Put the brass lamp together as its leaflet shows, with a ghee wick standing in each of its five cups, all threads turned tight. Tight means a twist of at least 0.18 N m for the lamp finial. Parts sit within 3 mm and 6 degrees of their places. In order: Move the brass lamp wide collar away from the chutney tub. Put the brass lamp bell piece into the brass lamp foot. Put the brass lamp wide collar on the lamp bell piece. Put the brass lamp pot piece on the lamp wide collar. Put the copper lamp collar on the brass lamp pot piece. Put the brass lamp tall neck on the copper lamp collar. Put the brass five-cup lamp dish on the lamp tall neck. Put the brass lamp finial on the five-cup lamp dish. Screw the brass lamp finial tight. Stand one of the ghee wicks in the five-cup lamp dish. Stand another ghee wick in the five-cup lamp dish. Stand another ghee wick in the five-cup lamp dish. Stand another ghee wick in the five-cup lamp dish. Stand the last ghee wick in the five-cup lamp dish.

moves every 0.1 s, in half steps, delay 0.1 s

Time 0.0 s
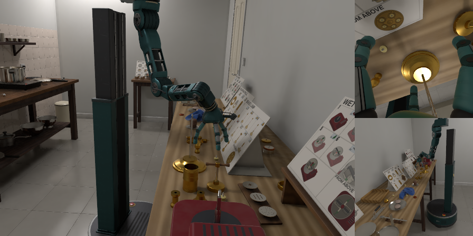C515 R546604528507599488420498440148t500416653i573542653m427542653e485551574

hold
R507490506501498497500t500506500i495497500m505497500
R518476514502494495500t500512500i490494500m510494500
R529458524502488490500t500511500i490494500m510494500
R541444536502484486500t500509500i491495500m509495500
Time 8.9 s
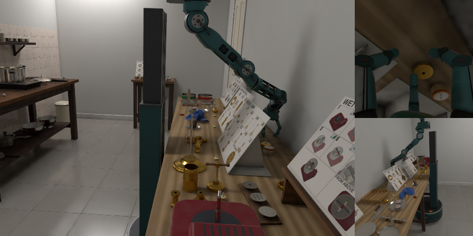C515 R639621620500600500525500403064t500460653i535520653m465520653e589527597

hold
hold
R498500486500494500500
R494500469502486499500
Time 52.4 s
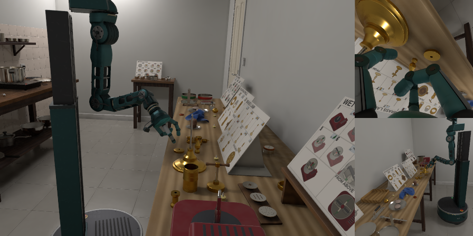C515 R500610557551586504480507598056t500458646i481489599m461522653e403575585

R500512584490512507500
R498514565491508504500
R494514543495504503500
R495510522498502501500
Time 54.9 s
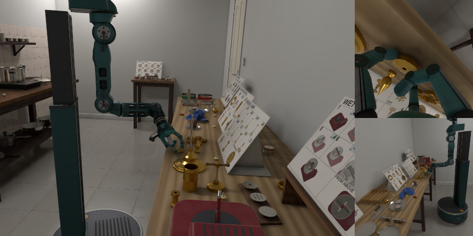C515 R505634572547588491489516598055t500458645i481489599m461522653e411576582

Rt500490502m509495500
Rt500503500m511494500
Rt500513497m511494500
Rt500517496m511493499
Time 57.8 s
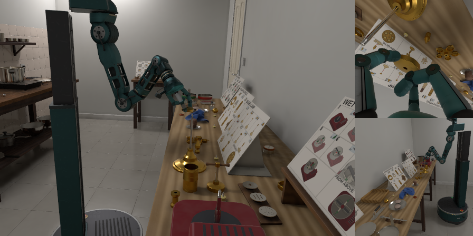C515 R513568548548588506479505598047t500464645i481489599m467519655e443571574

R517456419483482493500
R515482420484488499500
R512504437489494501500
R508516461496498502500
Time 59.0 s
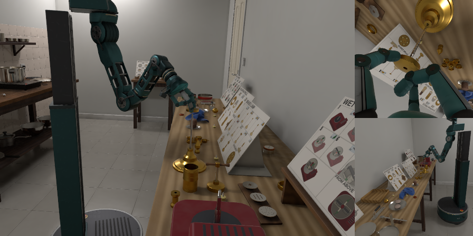C515 R516569529549587504468513594047t500464645i481489599m467519655e443569566

R499514503
R499514503
R500508500
hold
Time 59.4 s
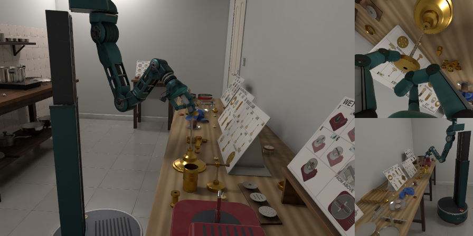C515 R516572529549587504468513594047t500464645i481489599m467519655e441570567

hold
R498498501
hold
hold
R500520500
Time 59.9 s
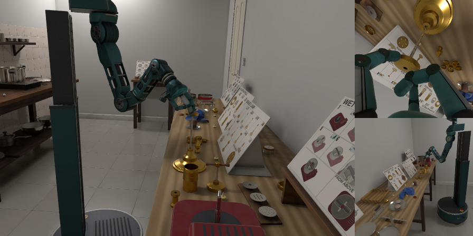C515 R516572529549587504468514594047t500464645i481489599m467519655e441570567

R500542500
R498556501
R498560501
R498562501
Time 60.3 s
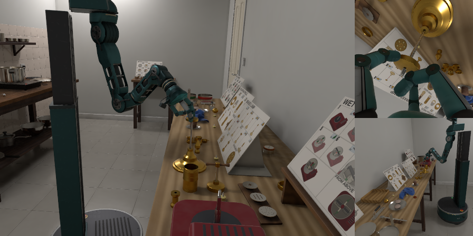C515 R516582529548587504468513594047t500464645i481489599m467519655e435572571

R500562500
R500564500
R498562501
R498558501
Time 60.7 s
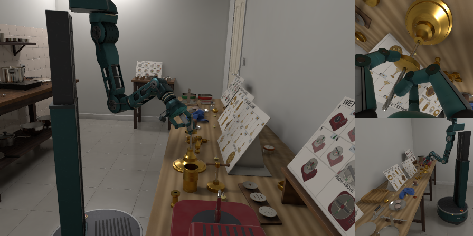C515 R517596529548587504468513594047t500464645i481489599m467519655e429574574

R500554500
R498546501
R498534501
R500524500
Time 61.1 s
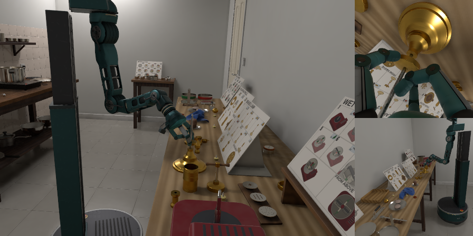C515 R516608529549587504468513594047t500464645i481489599m467519655e427575576

R500518500
R498510501
hold
hold
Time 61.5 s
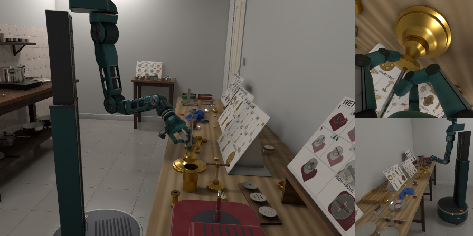C515 R516611529549587504468514594047t500464645i481489599m467519655e426575576

hold
hold
hold
R499496498
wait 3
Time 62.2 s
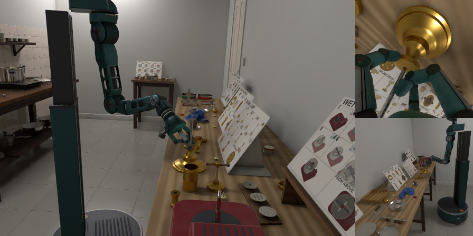C515 R516611529549587504468514594047t500464645i481489599m467519655e426575576

Rt500486501m494503500
Rt500484500m491505500
Rt500486499m488507500
R498502501t500497500m494503499
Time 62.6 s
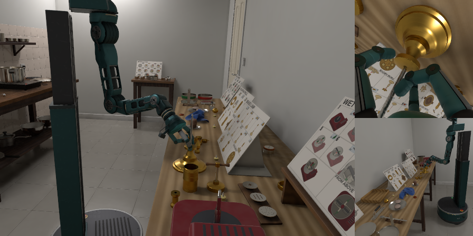C515 R516611529549587504468514594062t500450645i481489599m460523655e426575576

Rt500504502m501500499
R500502500t500506502m504498498
Rt500505501
hold
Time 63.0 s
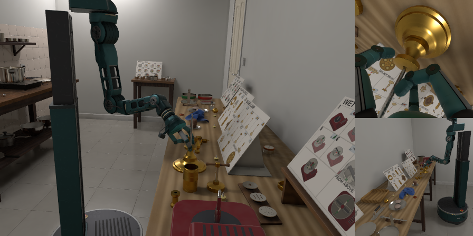C515 R516611529549587504468514594057t500455647i481489599m462522653e426575576

Rt500502499m500500499
Rt500502499
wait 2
R480490505
R460480508t500499500
R451472512
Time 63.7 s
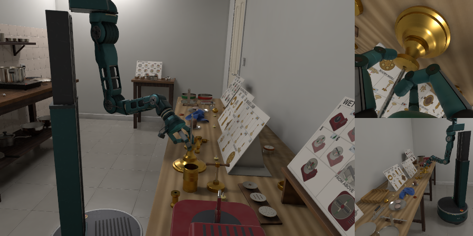C515 R513610530549587504468514594056t500457646i481489599m461522653e423575578

R450470521498500501500
R468470553494502501500
R491472584491502500500
R513484598490498498500
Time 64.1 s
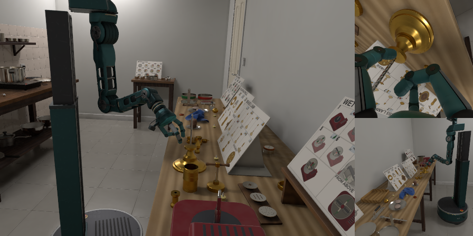C515 R505603538549587500469517594057t500456646i481489599m461522653e414576583

R528496602492494497500
R541504600494490496500
R549510594496488495500
R556510591497486495500
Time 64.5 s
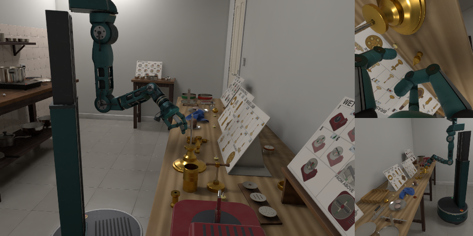C515 R512602560551586497465524591057t500456646i481489599m461522653e414576583

R560506589498486496500
R556506584499486498500
R550504578499488498500
R537504560498492496500
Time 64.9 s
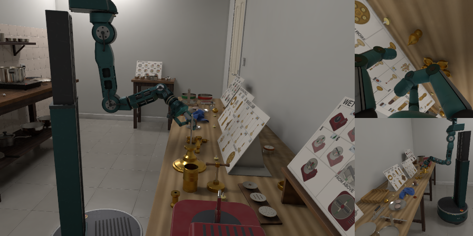C515 R523604577553585500458527587057t500456646i481489599m461522653e422576584

R522502542501494497500
R510502522
R503500507
hold
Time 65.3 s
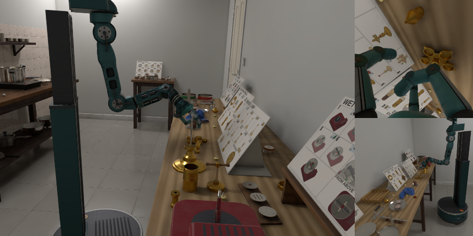C515 R529604587554584502455527585057t500456646i481489599m461522653e427575586

hold
hold
B494500506
B483500517
R496498497499500498500 B471499529
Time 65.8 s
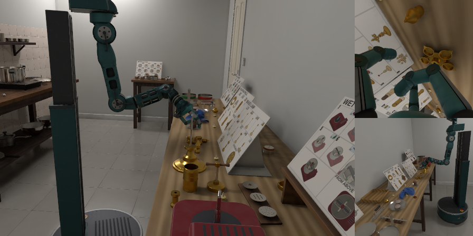C515 R528605588554584503454527584057t500456646i481489599m461522653e424575586

R491494500 B461499539
B452498548
B445497556
B439497561
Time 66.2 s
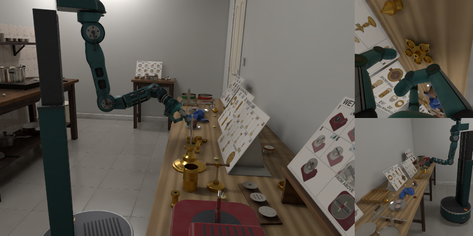C515 R508604599554584509443528578057t500456646i481489599m461522653e403575582

B436496562
B436496564
B437496562
R500500500 B441497557
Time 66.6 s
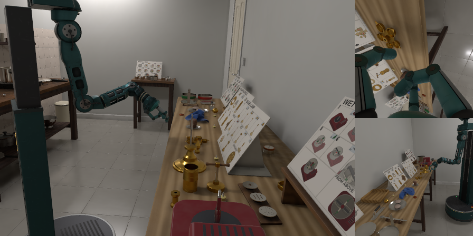C515 R475604610551584520430528565057t500456646i481489599m461522653e376575573

B447497552
R504502500 B455498545
B464498535
B475499524
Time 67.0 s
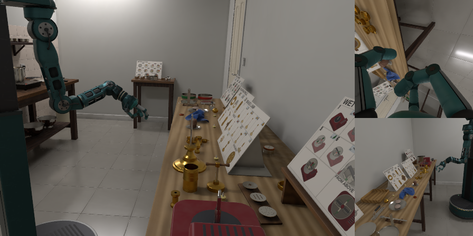C515 R449604613548583527420528554057t500456646i481489599m461522653e358575563

B487499511
R505504502
hold
hold
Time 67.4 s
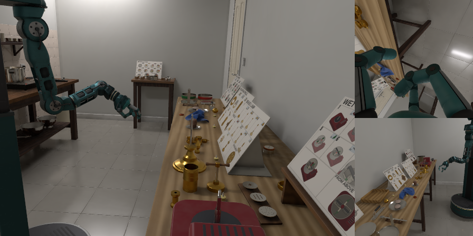C515 R443604613547583529419528551057t500456646i481489599m461522653e355575561

hold
hold
B501500500
B505500505
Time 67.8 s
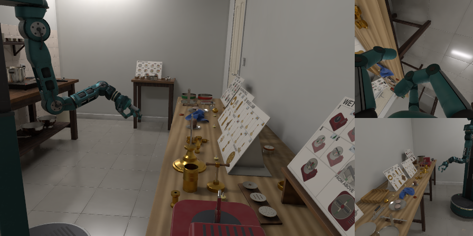C515 R443604613547584529419528551057t500456646i481489599m461522653e355575561

B513500513
B523501525
B532501536
B541502544
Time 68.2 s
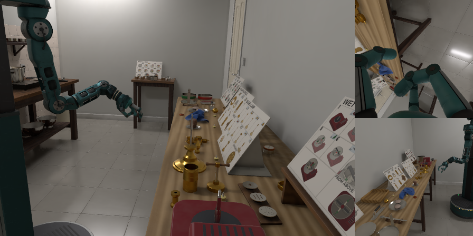C515 R444604623545583531416528547057t500456646i481489599m461522653e360575569

R501502506 B548502551
B554503557
B560504562
B565504566
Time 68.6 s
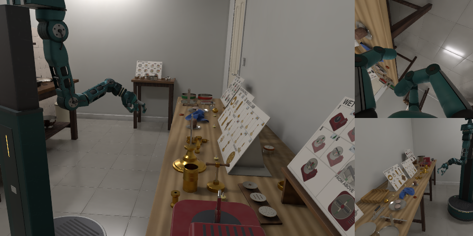C515 R444604657540584538410528534057t500456646i481489599m461522653e369575592

B567505567
B568505570
R496500502 B568505568
B567505566
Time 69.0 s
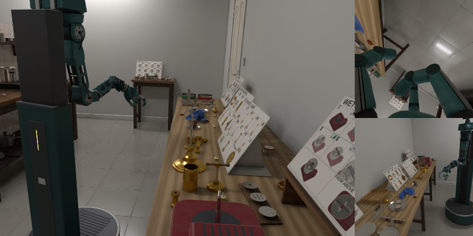C515 R435604701531584545405528514057t500456646i481489599m461522653e375575622

B564505563
B560504558
B554503552
R501498497 B548503546
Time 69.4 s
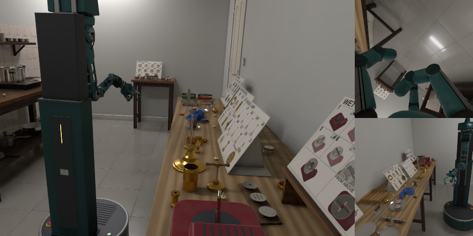C515 R418604740522584550404528496057t500456646i481489599m461522653e375575650

B541502540
B532502530
R500498496 B523501522
B513501512
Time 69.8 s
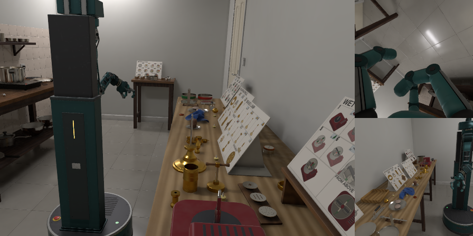C515 R404605762516584552405528484057t500456646i481489599m461522653e373575665

R504496494
hold
R500498496
hold
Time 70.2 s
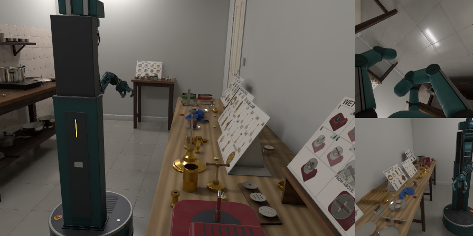C515 R404604763516584552405528484057t500456646i481489599m461522653e373575666

hold
hold
hold
hold
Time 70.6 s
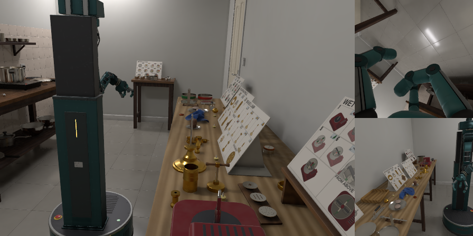C515 R403604763515584553405528483057t500456646i481489599m461522653e372575666

B500500500
B503500497
B509500489
B516500477
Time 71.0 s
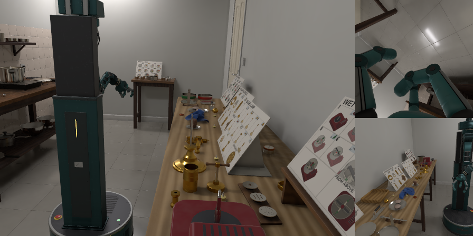C515 R404604764516583553405528484057t500456646i481489599m461522653e373575667

B524499465
B532499455
R504502503 B538498447
B544497438
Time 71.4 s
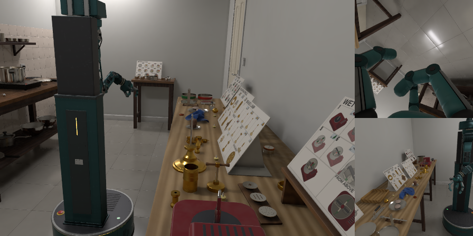C515 R417604772521583551404528493057t500456646i481489599m461522653e378575680

R503502501 B550496432
R503502501 B554496428
B557495424
B560494420
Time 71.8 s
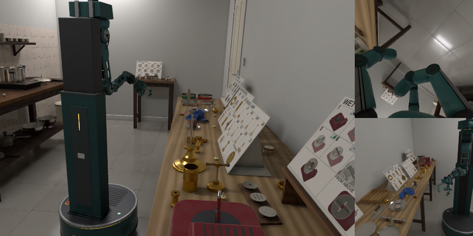C515 R447604781531584546405528513057t500456646i481489599m461522653e390575700

B562494420
B563494422
B563494423
B561495424
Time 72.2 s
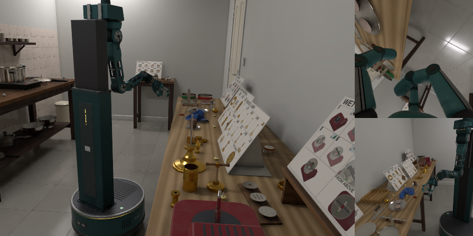C515 R485604785541584537411528536057t500456646i481489599m461522653e410575721

B558495428
B555495432
B551496438
B546497446
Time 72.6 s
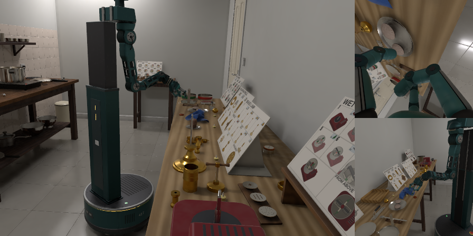C515 R519604781548584526421528555057t500456646i481489599m461522653e431575735

B540497452
B533497459
R497498499 B526498469
B518498480
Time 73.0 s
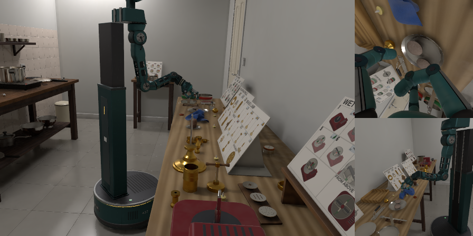C515 R541605774551584519430528566057t500456646i481489599m461522653e445575741

B511499488
R496498500
hold
hold
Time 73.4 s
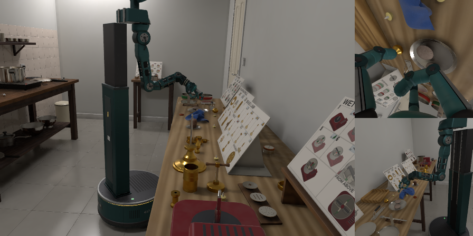C515 R546605774552584518432528567057t500456646i481489599m461522653e448575742

hold
hold
hold
hold
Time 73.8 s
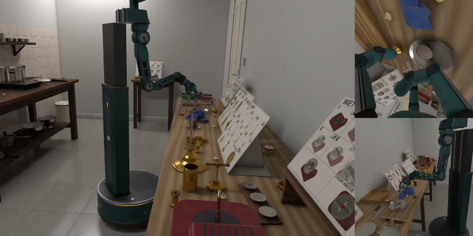C515 R545604773552584518432528568057t500456646i481489599m461522653e448575742

hold
hold
R500506500e500506500
R500520500e500520500
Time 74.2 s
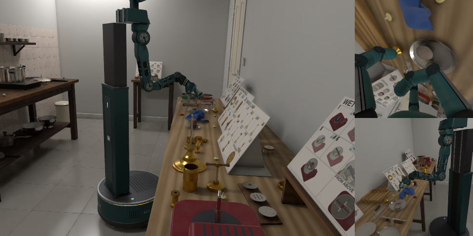C515 R546604773552584518432528568057t500456646i481489599m461522653e448575742

R500534500e500534500
R500536500e500538500
R500524500e500528500
R500508500
